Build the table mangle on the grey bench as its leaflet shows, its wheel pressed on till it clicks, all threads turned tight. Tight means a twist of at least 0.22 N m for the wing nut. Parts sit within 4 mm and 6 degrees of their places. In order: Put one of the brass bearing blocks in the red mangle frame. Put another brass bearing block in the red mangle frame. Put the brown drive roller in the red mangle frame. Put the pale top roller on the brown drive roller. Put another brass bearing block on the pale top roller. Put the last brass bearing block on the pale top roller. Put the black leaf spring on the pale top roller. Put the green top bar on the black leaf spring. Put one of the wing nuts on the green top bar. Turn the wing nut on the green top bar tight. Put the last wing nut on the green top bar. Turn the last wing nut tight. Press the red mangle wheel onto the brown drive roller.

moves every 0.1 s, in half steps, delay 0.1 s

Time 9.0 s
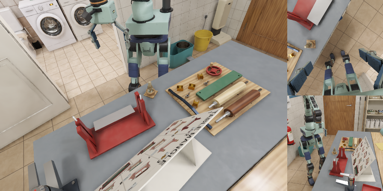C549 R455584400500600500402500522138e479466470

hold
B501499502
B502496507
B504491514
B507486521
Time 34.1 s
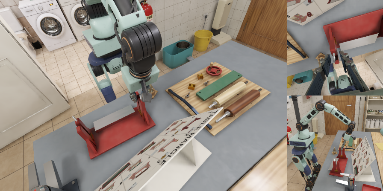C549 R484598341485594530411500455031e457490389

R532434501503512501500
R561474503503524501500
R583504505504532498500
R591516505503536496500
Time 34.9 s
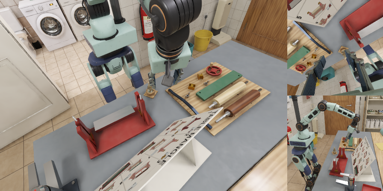C549 R514591343500594535400502494066e468498386

R594530506500538496500
R593532504500538496500
R595536503500538496500
R593538504500538496500
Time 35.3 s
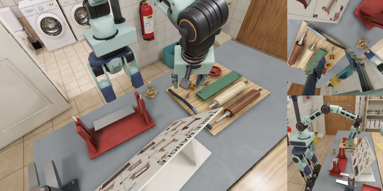C549 R535598344512593534403504523066e476505385

R593536504499538494500
R593534504497536495500
R595534503498536496500
R595536503498538496500
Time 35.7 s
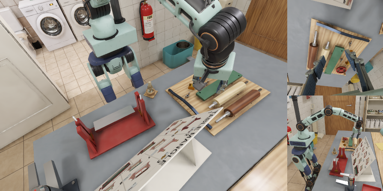C549 R556606345523593529413506549066e485513386

R595534503497538495500
R593532504497538495500
R592534502498538496500
R588534502498536496500
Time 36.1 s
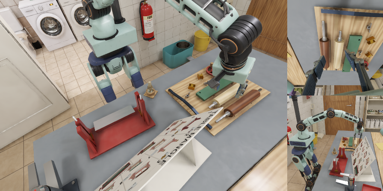C549 R576613346532593520431508572066e495522390

R572538502495530496500
R556542502496524497500
R534544500499514498500
R515540499
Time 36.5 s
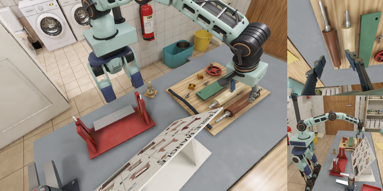C549 R591622347536592513447509584066e502532393

R504522498
hold
hold
hold
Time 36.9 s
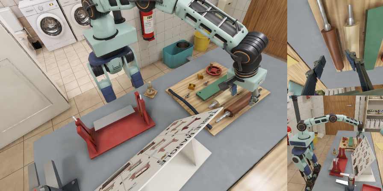C549 R592626347537592512448510585066e502534392

R503514501498500501492
R508528502498502501500
R510534506500502500500
R509528504
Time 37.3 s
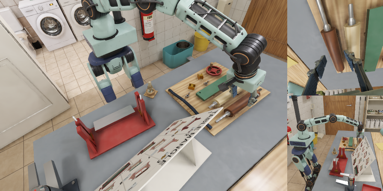C549 R593630347537592511448510585058e504538393

R510524501
R511524503
R509524504
R508520502
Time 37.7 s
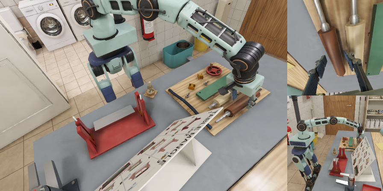C549 R595635348537592511448510585058e505544393

R504512500
hold
hold
R500502500500500500460
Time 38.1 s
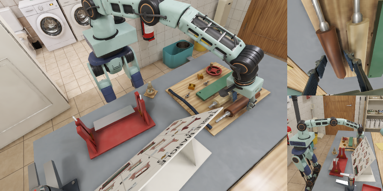C549 R596637348537592511448510585058e505546393

R500502500500500500460
R500500500500500500460
R502498499499500498460
R501498502500500500490
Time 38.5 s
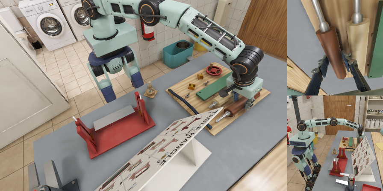C549 R596638348537592511448510585043e505546393

R501498502500500500490
R501498502500500500490
hold
hold
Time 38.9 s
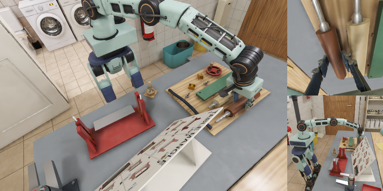C549 R596638348537592511448510585043e505546393

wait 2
R501482502
R499462503
R496434500
R485414497
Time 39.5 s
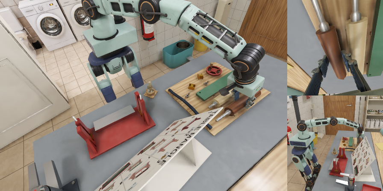C549 R596633348536592511448510585043e505540394

R462410498
R436416500
R414434501503500501500
R403448502504502503500
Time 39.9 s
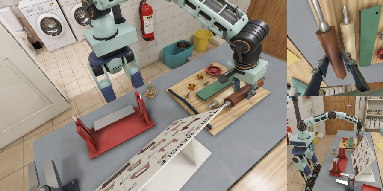C549 R586615348537592511449511585043e496515394

R399456502
R398456501504500503500
R397456499504500503500
R399458498
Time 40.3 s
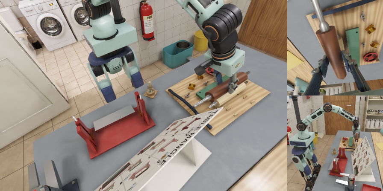C549 R564606349536592512450509586043e482497396

R398456496504502503500
R399456493
R400454488
R401454485503500501500
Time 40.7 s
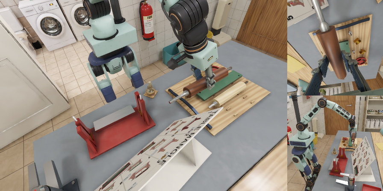C549 R542597348536593513451507587043e468486399

R402452483504502503500
R402452478504502503500
R403452477
R401454476503502501500
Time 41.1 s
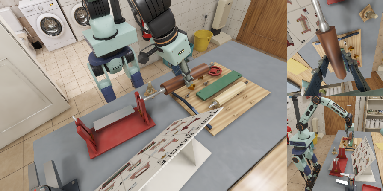C549 R520586344535593514451505587043e458479403

R399460473
R400468470504502503500
R399480464
R400492459504502503500
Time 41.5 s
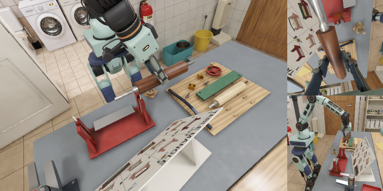C549 R498579338534593515453503588043e450477403

R400504454
R402514453501502502500
R405518454501502502500e466526462
R408522452501502502500e464530458
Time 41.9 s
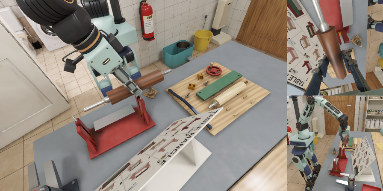C549 R477581328534593516453501588043e443481396

R413528454503502501500
R427530462503502501500
R453532476
R475528488
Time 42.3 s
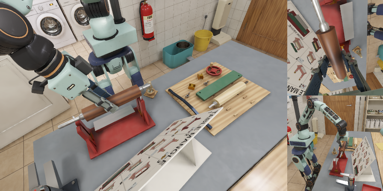C549 R459587319533593518455499589043e437488387

R492516498
hold
hold
R500496500
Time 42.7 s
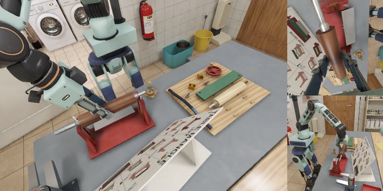C549 R457591318533593517455499589043e437489386

R499498503
R492500518
R482500535
R477506542
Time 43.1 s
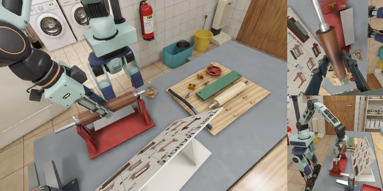C549 R456591322533593517455500589043e436487389

R481516540
R490534524
R497546506
R500542500
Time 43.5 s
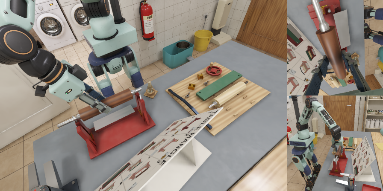C549 R453599327533593517455500589043e435486389

R500530500
R498524501
R498528501
R500540500
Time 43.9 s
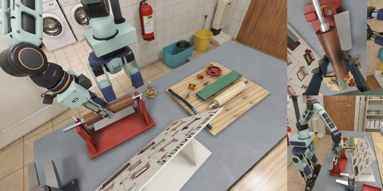C549 R453606327533593517455499589043e435489386

R500552500
R500560500
R500560500
R500556500
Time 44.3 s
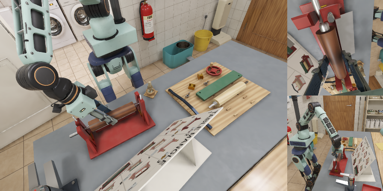C549 R453619328533593518455499589043e434496381

R500546500
R500534500
R500524500
R500512500
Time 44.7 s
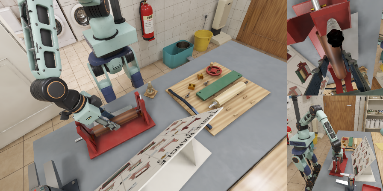C549 R453628328533593517455499589043e434500377

hold
hold
R500502500498500501515
hold
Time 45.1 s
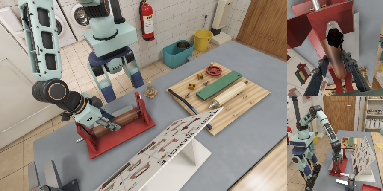C549 R453628328533593517455500589043e434501377

R500502500500500500500
hold
hold
hold
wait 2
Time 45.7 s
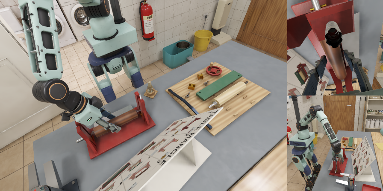C549 R453629328533593517455500589058e434501377

R500474500
R500444500
R500416500
R500400500
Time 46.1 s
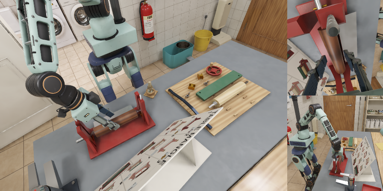C549 R453618327533593517455500589058e434495382

R498392501
R502394504500500500508
R522402506
R548418513499498503500
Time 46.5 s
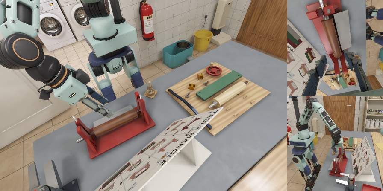C549 R455595328533593516455501589064e436484392

R575446521496498505500
R592474527494500506500
R602484529494500506500
R604486528494498506500
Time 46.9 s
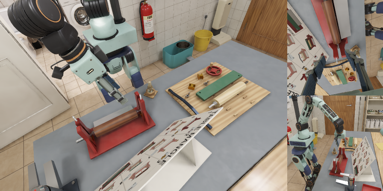C549 R474587333529595512455503589066e444477401

R605490530494498506500
R602498529493498504500
R603506531493500504500
R602516529493500504500
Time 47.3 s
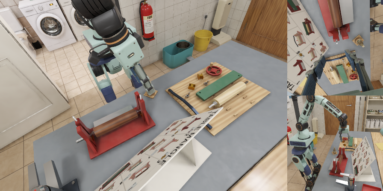C549 R496586340525597507454505588066e453475407

R602528529493498504500
R597536527493498504500
R594540526493500504500
R594544526493500504500
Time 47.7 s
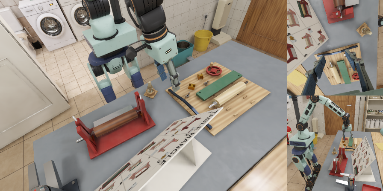C549 R518593346521598503453508588066e464478408

R592546527493498504500e554526496
R595546528493498504500e558530498
R597542527491500505500e565532506
R597538527491500505500
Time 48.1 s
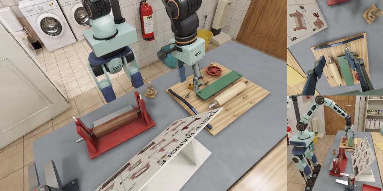C549 R539603352517599498451510587066e478485407

R597534527493498504500
R597532527492498502500
R598528529490500503500
R601526532491500505500
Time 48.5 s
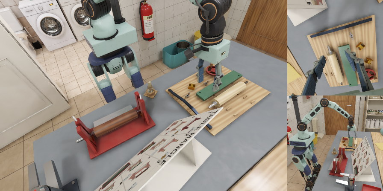C549 R561611358513599492450513586066e494495411

R599526528491500505500
R598528526492498502500
R589536525492498502500
R573544522493500504500
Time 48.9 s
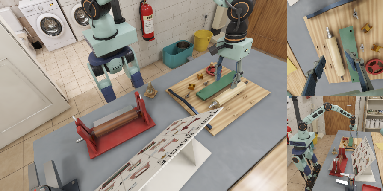C549 R582617364509599487449516585066e508511416

R543544513
R519536506
R504520500
hold
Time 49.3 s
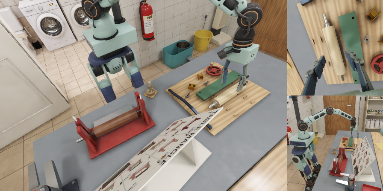C549 R588625366508599485449517584066e513520417

hold
hold
R500514496499498498487
R502528495
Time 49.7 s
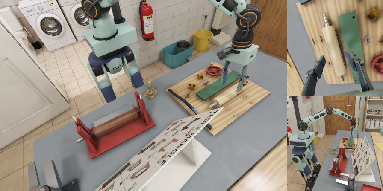C549 R588626366509598485449518584066e513520417

R502532495500500500500
R502528495
R502526495
R503526496
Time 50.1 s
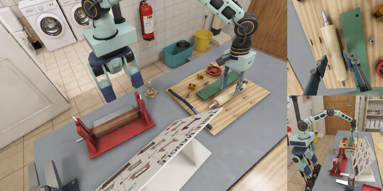C549 R588633364509598485449517584053e515525416

R504524498
R503522496
R501514497
hold
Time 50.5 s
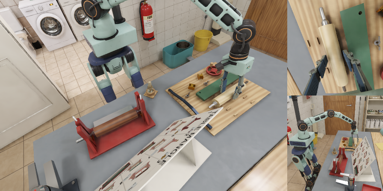C549 R589637364509598485449517584053e515528415

hold
R500500500500500500460
R500500500500500500460
R500500500500500500460
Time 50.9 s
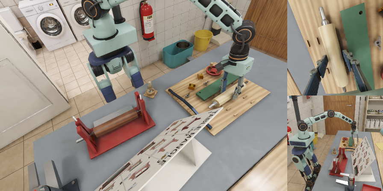C549 R589637364509598485449518584043e515528415

R500500500500500500460
R500500500500500500490
R500500500500500500490
R500500500500500500490
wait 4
R500482500
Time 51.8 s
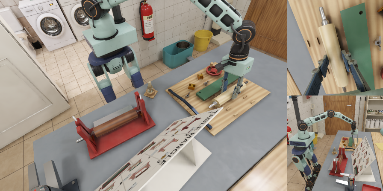C549 R589637364509598485449518584042e515528415

R500464500
R496436497
R486416496
R461414487501500502500
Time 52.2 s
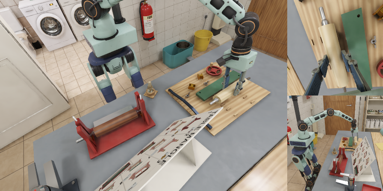C549 R588625363509598485449518584042e513520416

R433426477504502503500
R412446468
R402460467504502503500
R400470467505502504500
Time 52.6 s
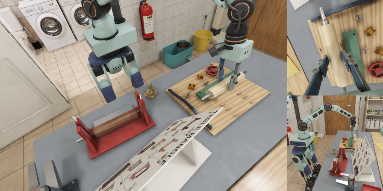C549 R570613357508599487450515585042e502503414

R400470466
R400466466504502503500e441452480
R402462467504502503500e442456481
R402458467505502504500e445460487
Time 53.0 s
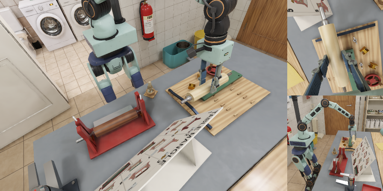C549 R548607350507599489450512586042e489492411

R406456469
R408452468504502503500
R408450468504502503500
R408448468504502503500
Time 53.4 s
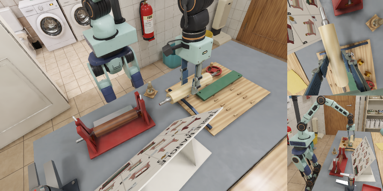C549 R527597343505600492451509587042e477484409

R408448468504502503500
R405452467504502503500
R402460467504502503500
R400468466502502504500
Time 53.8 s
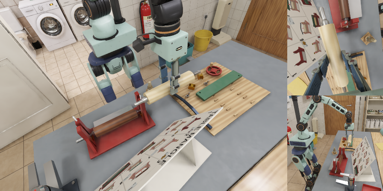C549 R506587336504600495452506588042e467478409

R400476467502502504500
R400486467504502503500
R396494463504504503500
R396500463504502503500
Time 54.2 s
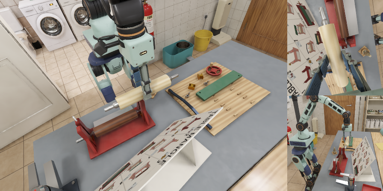C549 R484584328502600497454503589042e459477407

R400504466504502503500
R406508469504502503500
R419514471502502504500
R444522480
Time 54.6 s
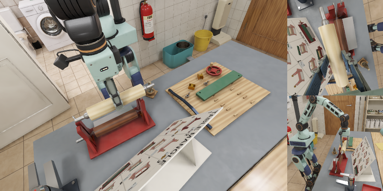C549 R463586321500600500455500589042e453480400

R472524490
R492514498
R498502501
hold
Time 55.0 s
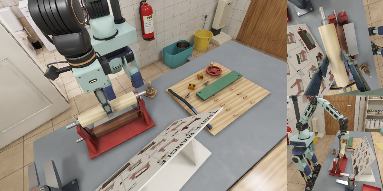C549 R460590320500600500455500589042e453481398

hold
R490498519
R482502537
R478512544
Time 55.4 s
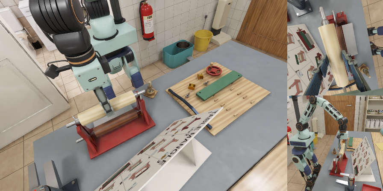C549 R457591324500600500455500589042e452479401

R481524536
R488538520503500501500
R497544506
R500540500
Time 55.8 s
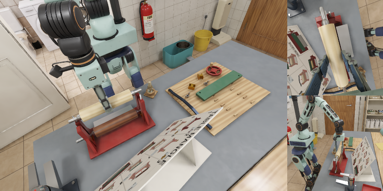C549 R455599329500600500455499589042e451479401

R500530500
R501530502
R501538502
R500546500
